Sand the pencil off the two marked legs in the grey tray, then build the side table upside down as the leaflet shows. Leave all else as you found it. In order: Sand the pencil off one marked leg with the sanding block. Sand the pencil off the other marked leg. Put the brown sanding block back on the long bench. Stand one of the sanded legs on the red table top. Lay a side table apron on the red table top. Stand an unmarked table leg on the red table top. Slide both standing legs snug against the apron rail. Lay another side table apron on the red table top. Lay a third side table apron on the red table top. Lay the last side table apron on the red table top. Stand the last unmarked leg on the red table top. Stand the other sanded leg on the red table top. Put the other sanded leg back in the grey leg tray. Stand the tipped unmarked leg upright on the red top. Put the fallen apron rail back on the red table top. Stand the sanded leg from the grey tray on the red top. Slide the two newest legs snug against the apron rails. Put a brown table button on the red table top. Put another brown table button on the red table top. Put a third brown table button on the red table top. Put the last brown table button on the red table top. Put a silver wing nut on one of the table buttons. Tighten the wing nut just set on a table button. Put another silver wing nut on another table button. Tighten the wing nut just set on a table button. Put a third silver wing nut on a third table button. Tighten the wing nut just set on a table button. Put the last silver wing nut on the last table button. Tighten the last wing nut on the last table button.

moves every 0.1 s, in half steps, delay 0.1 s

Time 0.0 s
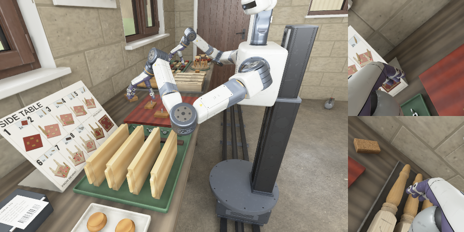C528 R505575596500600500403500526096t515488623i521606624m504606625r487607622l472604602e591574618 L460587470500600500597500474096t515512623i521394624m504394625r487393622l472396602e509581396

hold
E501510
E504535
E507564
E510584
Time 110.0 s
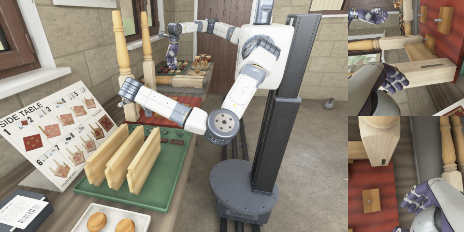C528 R501570556526584453449554568033t515523624i521571626m504571625r487571622l472573609e569515611 L445581444432559543455512412060t515490624i521415626m504416626r488415621l473417611e537576373

hold
R498506508498510500500t500497500i500503500m500503500r500503500l500504500 L488520502496498492500
R494510512494520502500t500486500i500514500m500514500r500512500l501512500 L472544506494496484500
R492516518492530502500m500513500r500512500 L454566522490492476500
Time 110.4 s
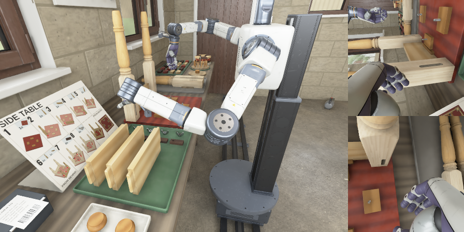C528 R501571556525584451452554569036t515522624i521572626m504572625r487573622l472575609e569516611 L444583443433561542456512411060t515490624i521415626m504416626r488415621l473417611e536576373

R494518522488536502500t500490500r500510499 L444574542486490474500
R498520524486540500500l500504500 L442576552482486474500
R504520524486538498500 L446572548480484476500
R506516524486538496500 L458560534484486482500
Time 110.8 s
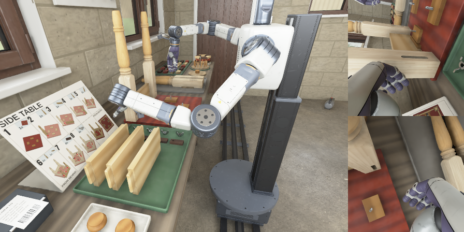C528 R500574560511580440469560574060t515509624i521584626m504584625r487584621l473586609e573518613 L434598451442575531465511407060t515490624i521415626m504416626r488415621l473417611e526577384

R508514522484538496500 L472544518490490488500
R508514522482538496500 L486524506494494494500
R508516520482536494500
R508516522482536492500 L500500500
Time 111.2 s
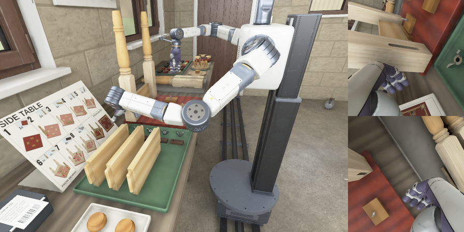C528 R500577564497572431489568572061t515509624i521584626m504584625r487585621l473587609e578522616 L429606454447582522471507405060t515490624i521415626m504416626r488415621l473417611e520576393

R506516522480536492500
R504514522480536492500e526508510
R504514520480536492500
R502512520480536490500 L500500500
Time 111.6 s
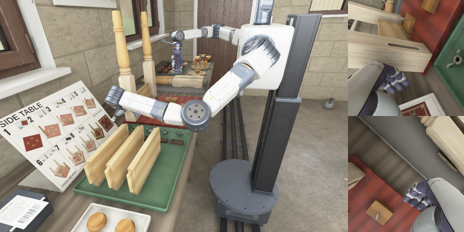C528 R501580568483564425510577563061t515509624i521584626m504584625r487585621l473587609e583525619 L429606454446581522471507405060t515490624i521415626m504416626r488415621l473417611e520576393

R500514520480534488500
R496514520480534488500
R496514518480534488500
R494512516478534488500
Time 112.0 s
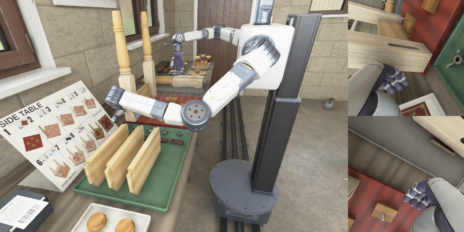C528 R500582572469555422529583547061t515509624i521584626m504584625r487585621l473587609e587527620 L429606454446581522471507405060t515490624i521415626m504416626r488415621l473417611e520576393

R492512516478532488500
R490514518478532488500
R488514518480534486500
R486514516480534486500
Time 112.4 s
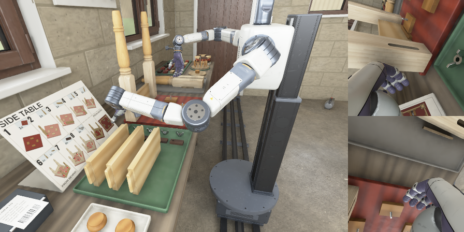C528 R498584575457547423544586527061t515509624i521584626m504584625r487585621l473587609e588529620 L429606454446581522471507405060t515490624i521415626m504416626r488415621l473417611e520576393

R486514514480532486500
R484514514478532486500
R482514512478532484500
R480512512480532484500
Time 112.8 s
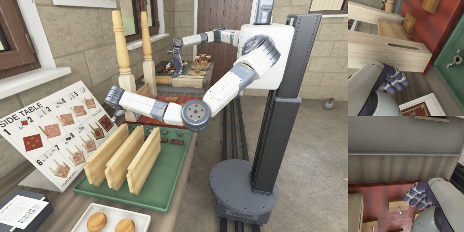C528 R495586578444541428556583504061t515509624i521584626m504584625r487585621l473587609e588532620 L429606454446581522471507405060t515490624i521415626m504416626r488415621l473417611e520576393

R480512512480532484500e488504498
R478512512480532484500e490502498
R478514512480532484500
R476514510480532484500
